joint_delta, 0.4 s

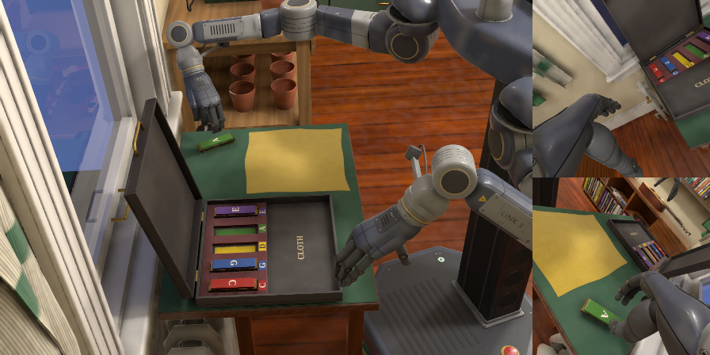R joints 47 85 -86 31 119 -102 -110, 536 -397 77, 0 0 -100, -12 99 0, 31, tips 15 23 124, 24 69 125, 6 69 125, -10 41 66, -21 39 59. L joints 79 79 -59 118 79 -89 23, 421 294 205, 0 0 -100, -98 18 0, 96, tips 15 12 123, 21 -106 124, 4 -106 125, -13 -107 122, -28 -104 102. Torso joints 437. Base. Camera 796 981 1092, -21 -73 -66, -94 32 -6

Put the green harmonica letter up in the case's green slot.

R496489499492491507491504t500497501i500503501m500504501r500499499l500500500 L499500500500500500500500 B500500500
